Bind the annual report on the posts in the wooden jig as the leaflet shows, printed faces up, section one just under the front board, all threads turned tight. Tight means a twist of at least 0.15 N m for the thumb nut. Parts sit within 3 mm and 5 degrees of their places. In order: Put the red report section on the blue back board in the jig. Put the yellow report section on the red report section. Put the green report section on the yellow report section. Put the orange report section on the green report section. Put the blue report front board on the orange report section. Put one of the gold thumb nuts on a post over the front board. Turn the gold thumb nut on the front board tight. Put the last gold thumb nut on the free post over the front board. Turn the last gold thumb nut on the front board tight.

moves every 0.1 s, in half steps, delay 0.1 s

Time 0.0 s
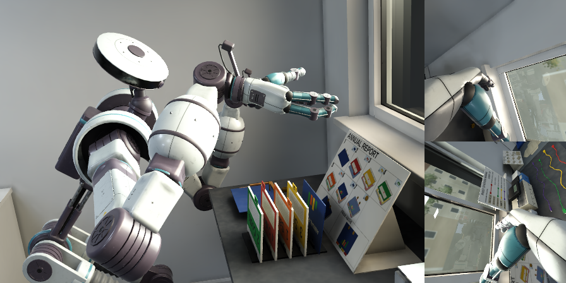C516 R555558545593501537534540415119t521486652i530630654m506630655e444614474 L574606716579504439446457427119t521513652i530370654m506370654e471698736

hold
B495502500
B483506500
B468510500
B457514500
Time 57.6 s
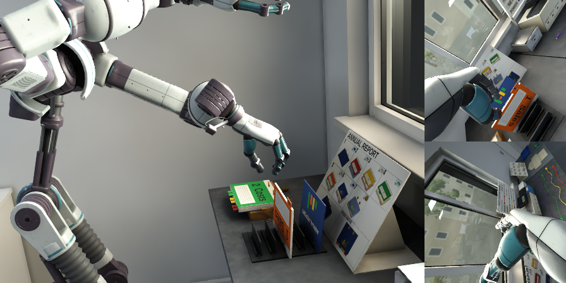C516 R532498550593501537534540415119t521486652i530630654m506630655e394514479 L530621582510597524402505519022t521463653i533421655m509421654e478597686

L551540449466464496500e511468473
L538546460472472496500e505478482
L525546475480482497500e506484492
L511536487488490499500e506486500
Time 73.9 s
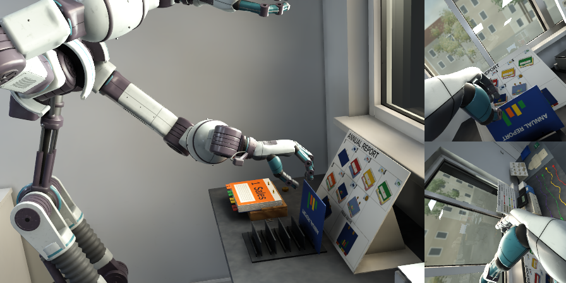C516 R532498550593501538534540415119t521486652i530630654m506630655e394515479 L552636597549587505414550491026t521465654i534419654m509418654e461624697

hold
hold
L504506502t500495499i500502500m500503500
L510512501t500494499i500503500m500504500
L520522501t500494500i500503501m500504501
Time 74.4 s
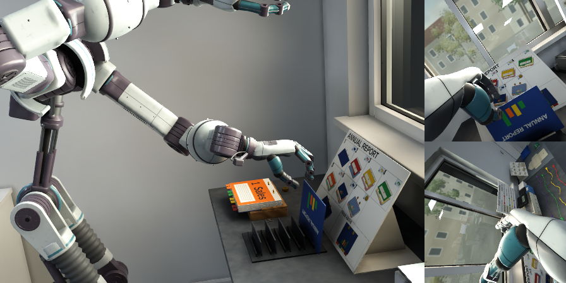C516 R532498550593501538534540415119t521486652i530630654m506630655e394515479 L553637597549587506414550491025t522464653i534419654m509419654e461624697

L526530501498500500500i500504500m500504500
L522534503t500497500i500504500m500505500
L516534501t500496500i500506500m500506500
L508526502t500495500m500505500
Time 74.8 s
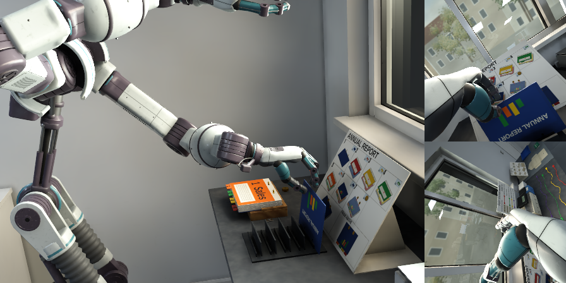C516 R532498550593501538534540415119t521486652i530630654m506630655e394515479 L557643597549587505414549491014t522458653i534424654m509424654e460624696

L500518500i500505500m500505500
L498510500t500496500i500506500m500506500
Lt499500500i500502500m499501500
Lt501492497i499505498m499504497
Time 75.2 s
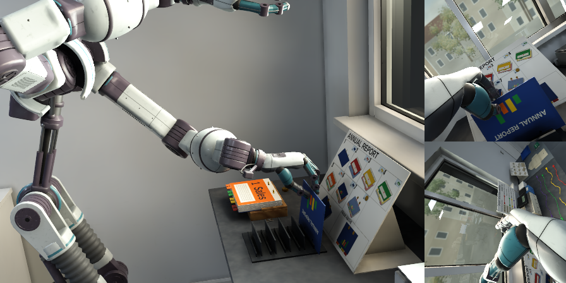C516 R532498550593501538534540415119t521486652i530630654m506630655e394515479 L558647597549587505414550491005t522454653i534428655m510429655e459625696

Lt502482493i498509496m499508495
L498502500t503475490i497512495m499512494e504496504
L490500499t503477491m499512494
L476496497i498512495
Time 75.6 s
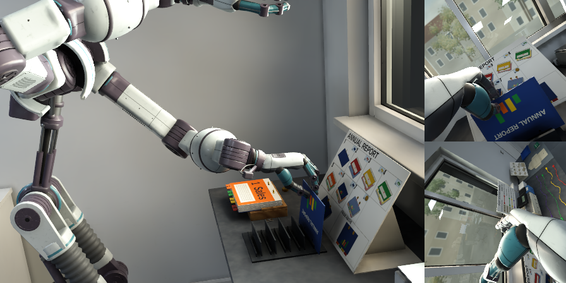C516 R532498550593501538534540415119t521486652i530630654m506630655e394515479 L558647597549587505414549491001t522451652i533430654m509430654e459625697

L460494496
L442490495i499510496e484516509
L430486494e482516509
L423482492e482518505
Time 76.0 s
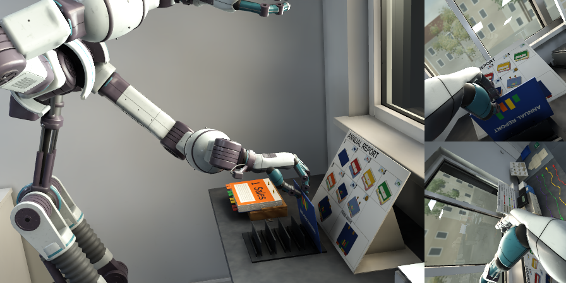C516 R532498550593501538534540415119t521486652i530630654m506630655e394515479 L549646596549587505414549491000t521451652i533432653m509432653e457628698

L421476490e482516501
L425464492502502502500t503477491i498508497m499508497e490510499
L434448496506504502500e500500498
L442436503516508503500e516486501
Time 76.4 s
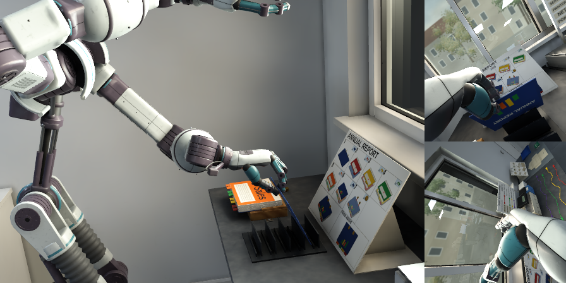C516 R532498550593501538534540415119t521486652i530630654m506630655e394515479 L533640595550587504414550492000t521451652i533433653m509433652e453631699

L448426509524514503500e530470506
L451422517534522504500e541458518
L449426525540528508500e547452523
L452432531544530508500e550448527
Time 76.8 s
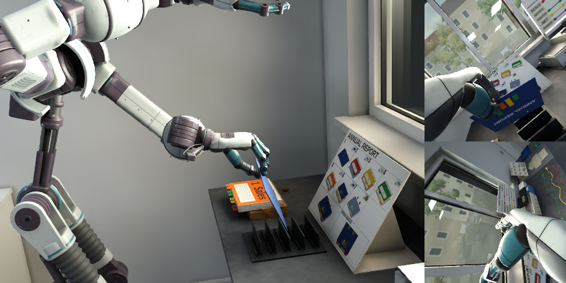C516 R532498550593501538534540415119t521486652i530630654m506630655e394515479 L521625597549586513413549509000t522451652i533433653m509433653e459626702

L452440533546530507500e546444527
L454450535546530507500e542444528
L456460539546532507500e538446532
L458472540546532507500e534450532
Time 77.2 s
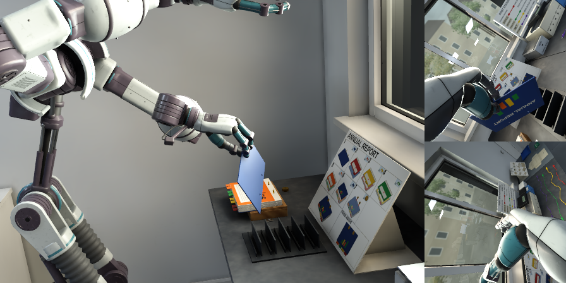C516 R532498550593501538534540415119t521486652i530630654m506630655e394515479 L511612605551581530417536543000t522451652i533433653m509433653e468614708

L462478540546530507500e532448532
L464488542546530507500e528450532
L466496544546532507500e524452535
L468504544548532507500e522454535
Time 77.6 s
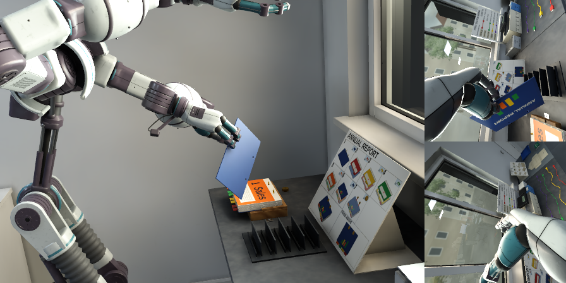C516 R532498550593501538534540415119t521486652i530630654m506630655e394515479 L502607614557570543430513570000t522451652i533433653m509433653e475603716

L470508544548532507500e518454533
L472516544549532509500e514456533
L476524543549532509500e512458533
L480530541546530507500e510460531
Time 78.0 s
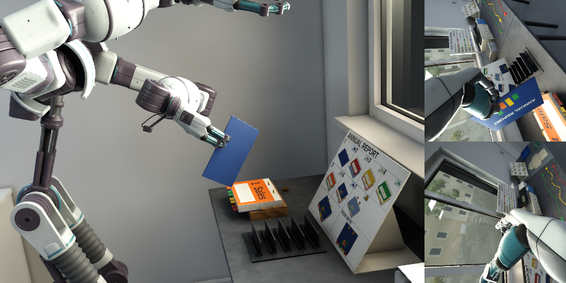C516 R532498550593501538534540415119t521486652i530630654m506630655e394515479 L496609624566555551450482585000t522451652i533433653m509433653e479594724

L482534539546530507500
L484538539546532507500
L486542539548532507500
L490546539548532507500
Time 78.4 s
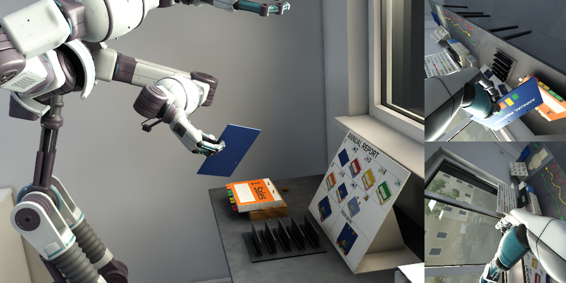C516 R532498550593501538534540415119t521486652i530630654m506630655e394515479 L492615632577540550472451582000t522451652i533433653m509433653e480586731

L490550537548532507500t502476490m499507497
L492554535548532507500
L494556532546530507500e510466505
L498556532547530509500
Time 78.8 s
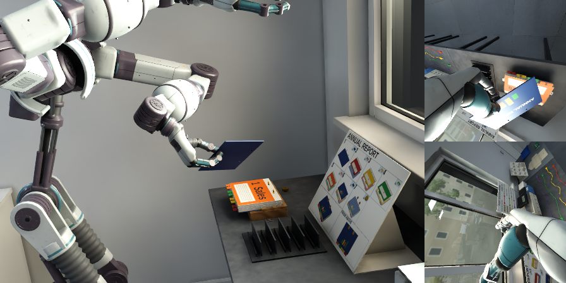C516 R532498550593501538534540415119t521486652i530630654m506630655e394515479 L490626640587526542493422563000t521451652i533433653m509433653e482579735

L500556530547532509500
L500558528546532507500
L502560528546530507500
L503560524542528508500
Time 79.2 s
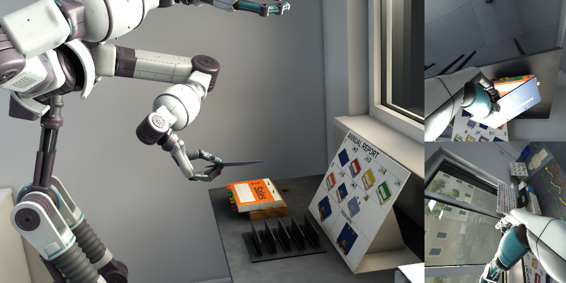C516 R532498550593501538534540415119t521486652i530630654m506630655e394514479 L490638646595518527509405531000t521451652i533433653m509433653e484572734

L507556520536524506500
L509550514526516505500
L509540510514510503500
L506526504506504502500
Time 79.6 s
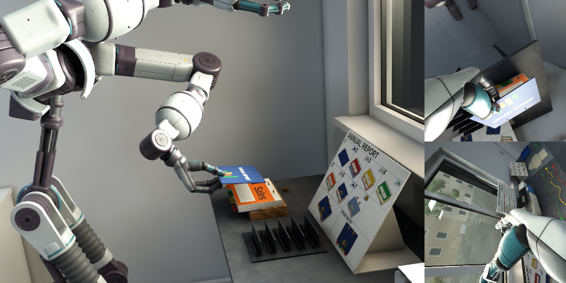C516 R532498550593501538534540415119t521486652i530630654m506630655e394514479 L492650650598515514515401502000t521451652i533433653m509433653e486570730

L504516502e502500494
hold
hold
hold
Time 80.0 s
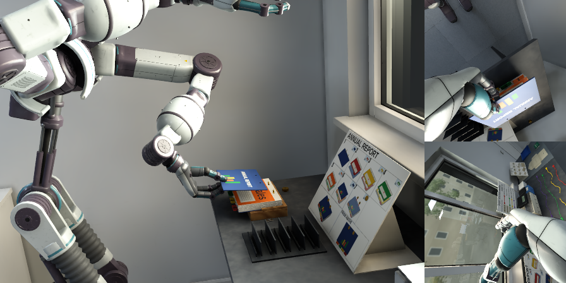C516 R532498550593501538534540415119t521486652i530630654m506630655e394514479 L493654650598515513516401499000t521451652i533433653m509433653e486571729

hold
hold
L506498502500500504500
L514498501500500508500
L526498505499500514500
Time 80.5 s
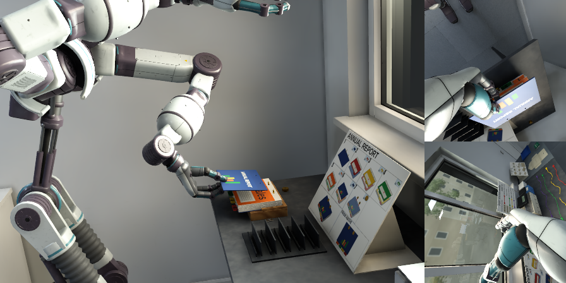C516 R532498550593501538534540415119t521486652i530630654m506630655e394515479 L493654650598517513517401499000t521451652i533433653m509433653e486570730

L536498506499500518500
L540500508501500514500
L536504504501502510500
L528504504
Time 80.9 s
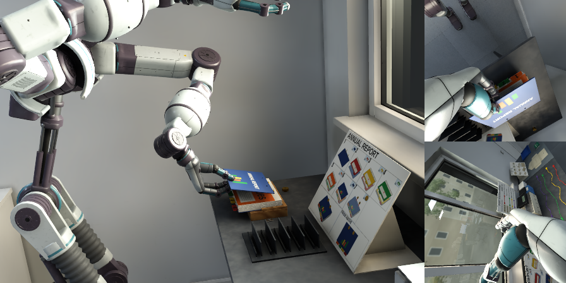C516 R532498550593501538534540415119t521486652i530630654m506630655e394515479 L500654651595527513527404499000t521451652i533433653m509433653e485566735

L520502503
L510502501
hold
hold
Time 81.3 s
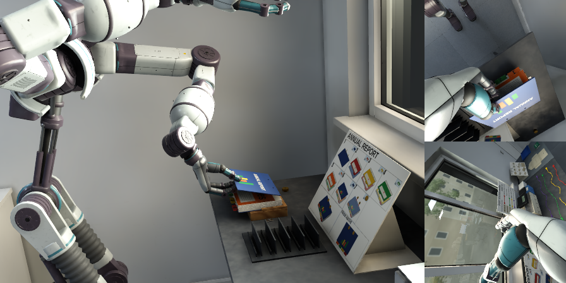C516 R532498550593501538534540415119t521486652i530630654m506630655e394515479 L505655652595529512530404499000t521451652i533433653m509433653e485564737

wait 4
L500504498500498498500
L502508498m500506498
L502512500
L500512500
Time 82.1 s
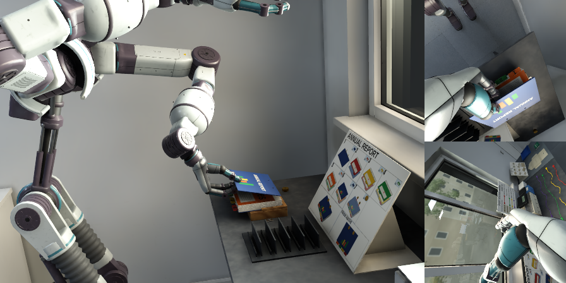C516 R532498550593501538534540415119t521486652i530630654m506630655e394515479 L505656652595529513529404499000t521451652i533433653m509433653e485565736

L500510500
L500506500500500504500
hold
L500500500500500502500
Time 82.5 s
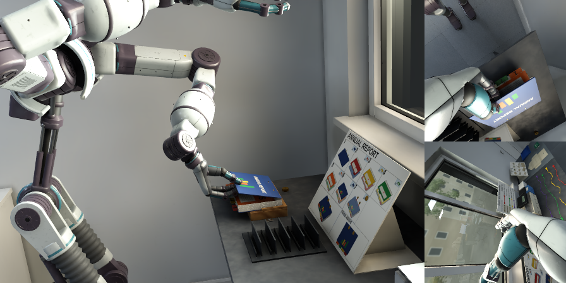C516 R532498550593501538534540415119t521486652i530630654m506630655e394515479 L505658652595530513530405499000t521451652i533433653m509433653e485566736

hold
hold
hold
Lt501487496i499504499m499503499
L500498500t499500500i500501500m500501500
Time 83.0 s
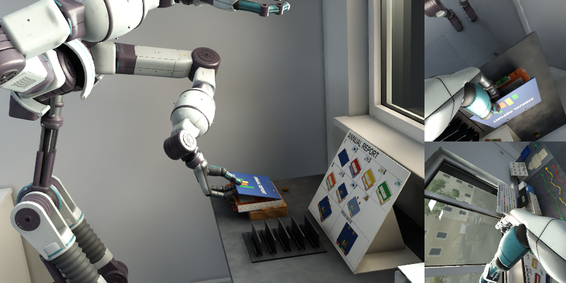C516 R532498550593501538534540415119t521486652i530630654m506630655e394515479 L505658652594530513531405499000t521451652i533433653m509433653e485566736

Lt500501500i500499500m500499500
hold
Lt500500499i500499500m500498500
Li500499500
Lt500503500i500496500m500496500
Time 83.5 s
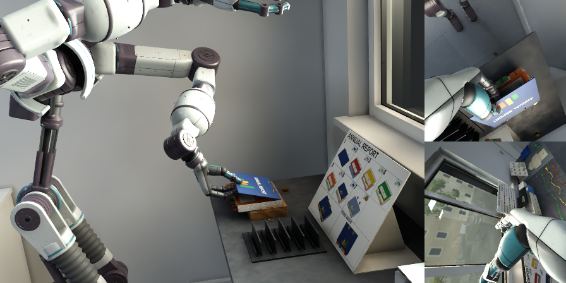C516 R532498550593501538534540415119t521486652i530630654m506630655e394515479 L505658652594530513531405499002t521453653i533431654m509431653e485566736

Lt500503500i500496500
Lt500502500
hold
L500498500i500501500
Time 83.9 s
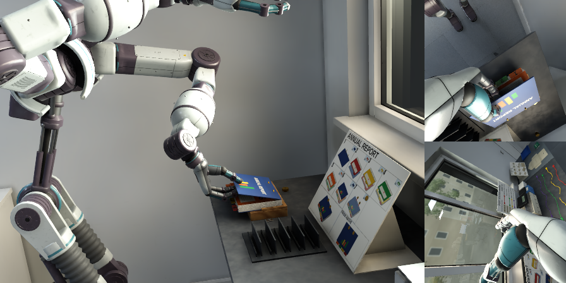C516 R532498550593501538534540415119t521486652i530630654m506630655e394515479 L505658652594530513531405499008t521456652i533427654m509428653e485566736

hold
L500496500
L496496500
L492496500
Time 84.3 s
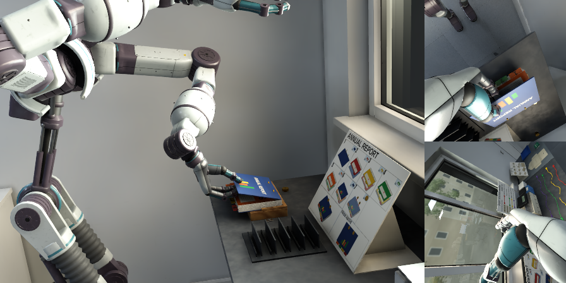C516 R532498550593501538534540415119t521486652i530630654m506630655e394515479 L505658652594530513531405499008t521456652i533427654m509428653e485566736

L486500499
L482504497
L482508497i500501499
L484510499
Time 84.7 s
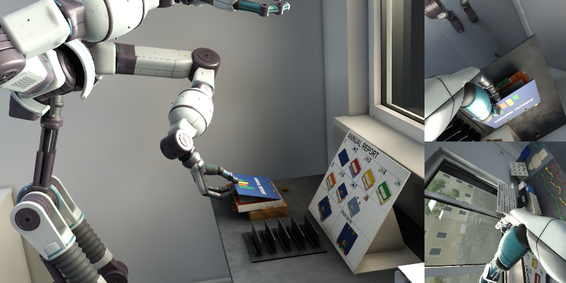C516 R532498550593501538534540415119t521486652i530630654m506630655e394515479 L502658651594530513531405499008t521456652i533427654m509428653e485567736

L486512499
L486510499
L486508499m500501500
L480500499t500501500i500500501m500499500e504500492
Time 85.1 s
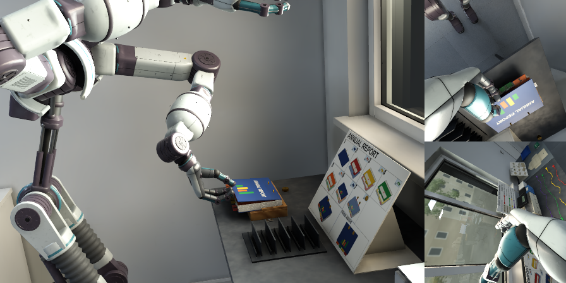C516 R532498550593501538534540415119t521486652i530630654m506630655e394515479 L499660651594530513531405499007t521456652i533428653m509427653e485569735

L472490498t500502500i500499501
L470484496t500502501i500498501m500498501
L476486497t500502501
L484492499m500499501
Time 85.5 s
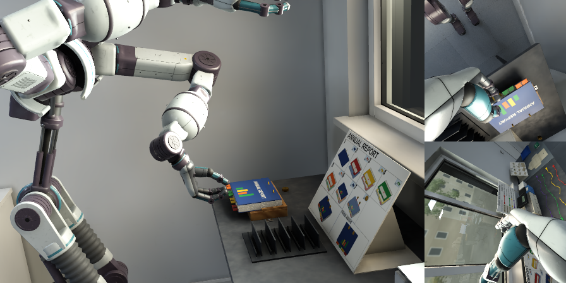C516 R532498550593501538534540415119t521486652i530630654m506630655e394515479 L493658650594530513531405499011t521458653i533427654m509426654e485569733

L494496498
Li501499501
hold
hold
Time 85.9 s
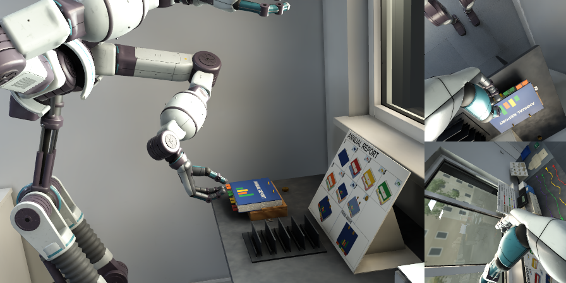C516 R532498550593501538534540415119t521486652i530630654m506630655e394515479 L492657650594530513531405499013t521459653i534426655m509426655e485570733

L500490492496494502500t500503500i500497500m500497500
L501478480490488505500t500507500i500494500m500493500
L504460464484480507500t500510500i500491500m500490500
L509444449478472509500t501511500i500489500m500489500
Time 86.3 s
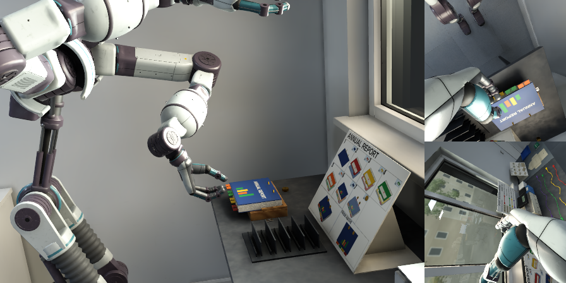C516 R532498551593501538534540415119t521486652i530630654m506630655e394515479 L492654648593533517533406506021t521463653i534421655m509421654e485570733

L517430441473464512500t501511500i500489500m500489500
L525426441469460512500t500508500i500491500m500492500
L537426450467458512500t500505500
L548428461465456512500
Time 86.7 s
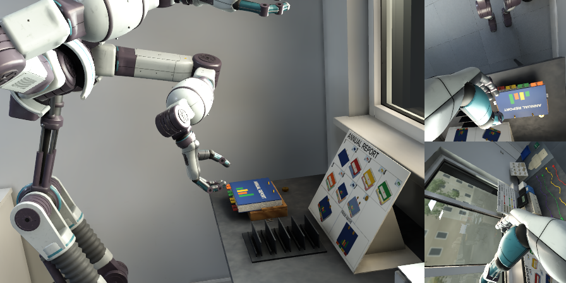C516 R532498550593501538534540415119t521486652i530630654m506630655e394515479 L495639636582547533535413535045t521475653i534409655m509409655e486570730

L563432474465456512500e497492518
L573440488467458512500
L586452503467458512500
L593466519467458512500
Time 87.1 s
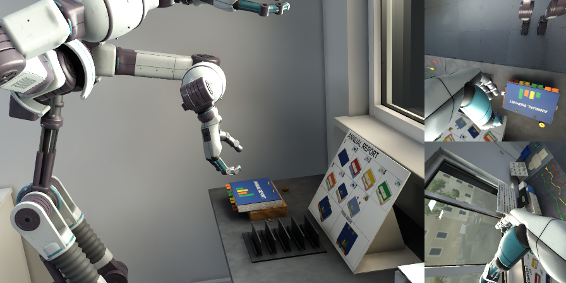C516 R532498550593501538534540415119t521486652i530630654m506630655e394515479 L508626631563564543527430566048t521476653i534407655m509408655e485569733

L596482537467458512500
L597496551467458510500
L594512565467460510500
L586526573469462510500e460530566
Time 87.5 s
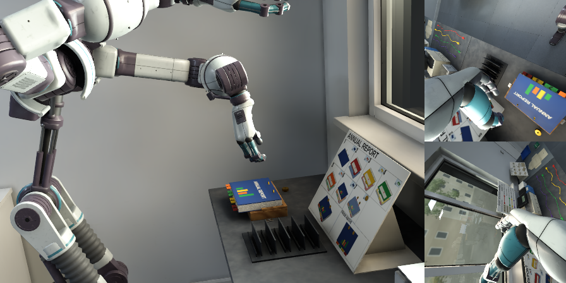C516 R532498550593501538534540415119t521486652i530630654m506630655e394515479 L528624640541581542507451587048t521476653i534407655m509408655e481573743

L576540578470462510500e458534564
L567548580470464510500e453538561
L555562583470464510500
L547566586472464508500
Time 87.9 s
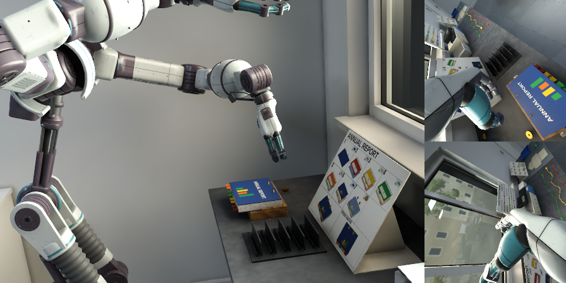C516 R532498550593501538534540415119t521486652i530630654m506630655e394515479 L543633656522592532485471594048t521476653i534407655m509408655e472581756

L533578584472466510500
L525580583472466510500
L517584581474466507500
L510586578474466507500
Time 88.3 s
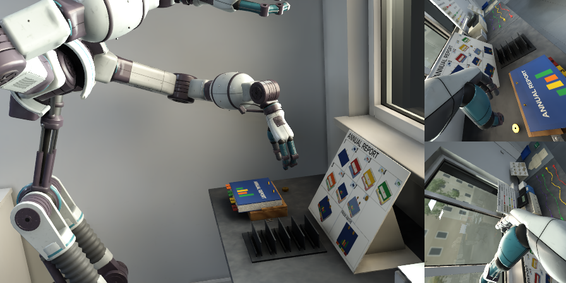C516 R532498550593501538534540415119t521486652i530630654m506630655e394515479 L550649673508598516461488591048t521476653i534407655m509408655e460591767

L504584566478470507500e444538535
L499578554482476507500e455530525
L498564534488486503500
L497548518494492500500
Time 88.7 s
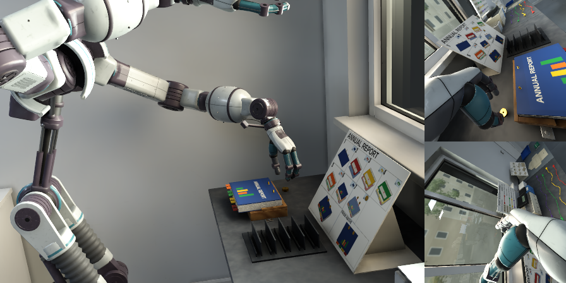C516 R532498551593501538534540415119t521486652i530630654m506630655e394515479 L550666686500600502443499582048t521476653i534407655m509408655e449600774

L498530506
L500518500
L500508498
L500504500500500500500
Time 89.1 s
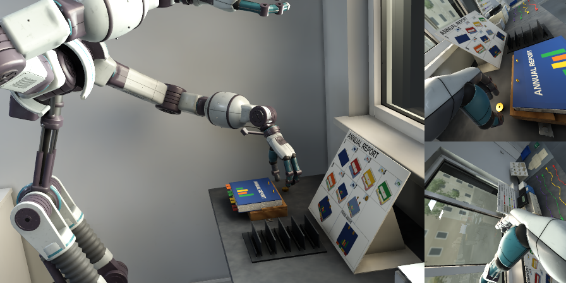C516 R532498550593501538534540415119t521486652i530630654m506630655e394515479 L550671687500600500442500581048t521476653i534407655m509408655e446603774

hold
hold
hold
L500504500t500496500i500503500m500502500
L500508500t500493500i500506500m500505500
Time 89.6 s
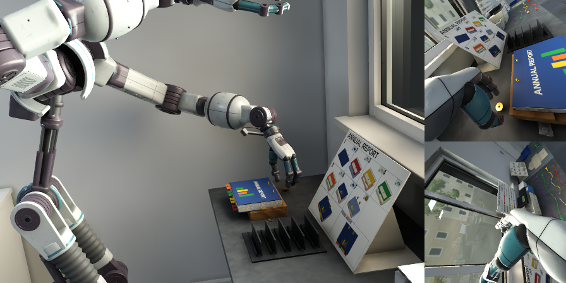C516 R532498550593501538534540415119t521486652i530630654m506630655e394515479 L550672687500600500441500581048t521476653i534407655m509408655e446603774

L500516498i500506500m500505500
L500522498t500495500i500506500m500505500
L500524500t500496500i500507500m500505500
L500520502t500496500i500506500m500505500
